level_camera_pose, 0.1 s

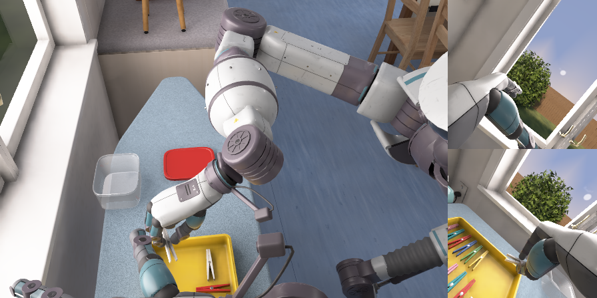R -105 667 414, -26 97 2, -93 -24 -29, 0, tips 21 43 153, 24 71 155, 9 55 88. L -159 427 227, -68 25 69, 73 22 64, 119, tips 21 14 152, 30 -130 154, 6 -130 154. Camera 1671, 1 71 71, 100 -1 0
R474667354474597502407476471000t500500500i500500500m500500500 L460607307432525569573522564119t500500500i500500500m500500500

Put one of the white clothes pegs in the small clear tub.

R467666364469595501414473456000t500503499i500498500 L460607307432526569573522564119
